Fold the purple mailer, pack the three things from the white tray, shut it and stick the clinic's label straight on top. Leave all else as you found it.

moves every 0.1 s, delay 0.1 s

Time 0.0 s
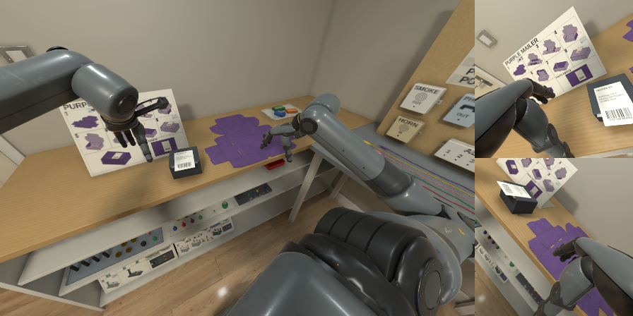C540 R537592368500600500434500575096t517487622i529606624m506607625r482607621e603580286 L427572347501600499567499425096t517513622i529394623m506393625r482393621e401529249 E458540

hold
R500498500 L500498500
R500495500e500495500 L500495500e500495500
R500490500e500489500 L500490500e500490500
R500485500e500484499 L500485499e500485500
R500481499e500481500 L500481499e500481500
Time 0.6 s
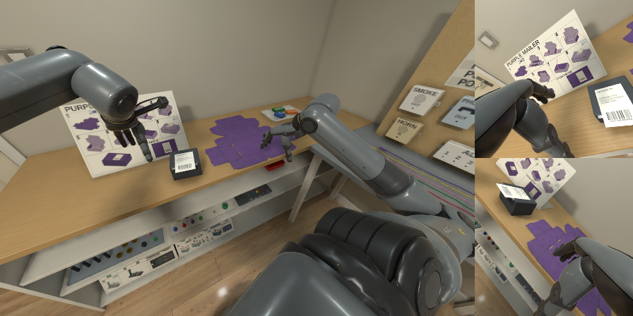C540 R537591368500600500434500575096t517487622i529606624m506607625r482607621e603581286 L427572347501600499567499425096t517513622i529394623m506393625r482393621e402530249 E458540

R500476499e500479501 L500476500e500478500
R500473500e500478503 L500473500e501476500
R500477500e500479501 L500477500e500478500
R500479500e500479500 L500479500e500479500
R500479500e500479500 L500479500e500479500
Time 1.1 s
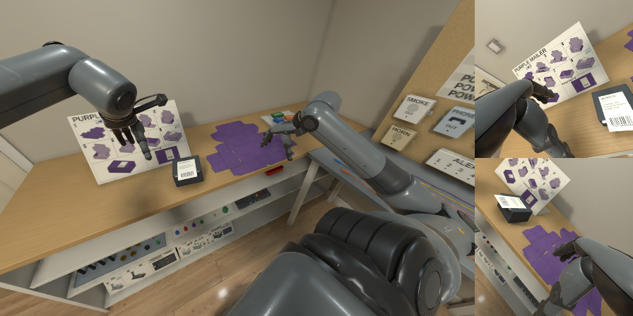C540 R537590368500600500434500575096t517487622i529606624m506607625r482607621e603581287 L427571347501600499567499425096t517513622i529394623m506393625r482393621e402530249 E458540

R500479500e500479500 L500479500e500479500
R500479499e500479500 L500479499e500479500
R500480500e500480500 L500480499e500480500
R500481500e500480500 L500481500e500481500
R500479500e500480500 L500480500e500480500
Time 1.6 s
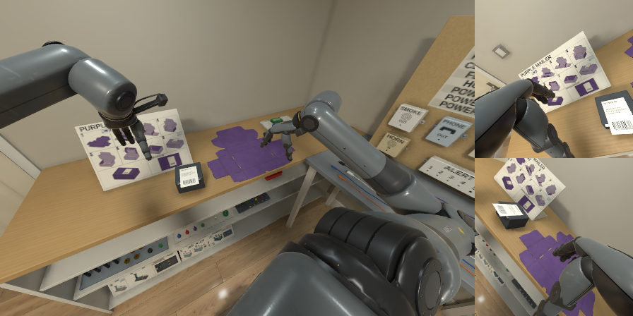C540 R537590368500600500434500575096t517487622i529606623m506607625r482607621e603581287 L427570347500600499567499425096t517513622i529394623m506393625r482393621e402529249 E458540

R500480500e500480500 L500480500e500480500
R500481500e500481499 L500481500e500480500
R500480499e500480499 L500480500e500480500
R500479499e500479500 L500479500e500479500
R500479500e500479500 L500479499e500480500
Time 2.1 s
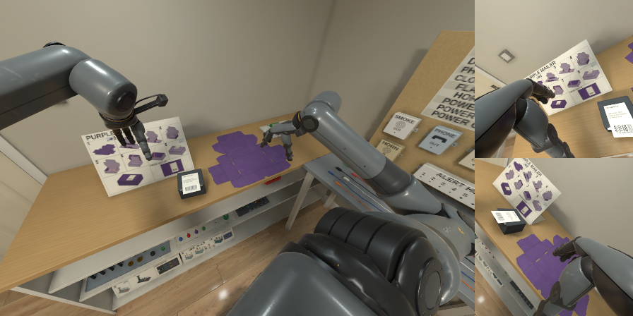C540 R537590368500600500434500575096t517487622i529606623m506607625r482607621e603581287 L427571347501600499567499425096t517513622i529394623m506393625r482393621e402530249 E458540

R500479500e500479500 L500478499e500479500
R500480500e500479500 L500479500e500479500
R500479500e500480500 L500479500e500479500
R500479500e500479500 L500480500e500480500
R500479500e500479500 L500480500e500480500
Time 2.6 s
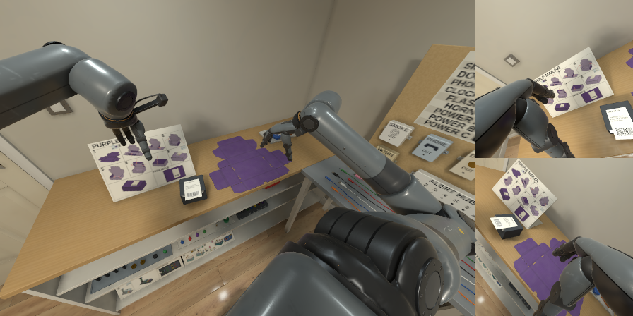C540 R537590368500600500434500575096t517487622i529606623m506607625r482607621e603581287 L427570347501600499567499425096t517513622i529394623m506393625r482393621e402530249 E458540

R500481499e500480499 L500481500e500480500
R500484499e500481498 L500484500e499481500
R500489500e500485497 L500489499e499485500
R500494500e500492499 L500494499
L499498500
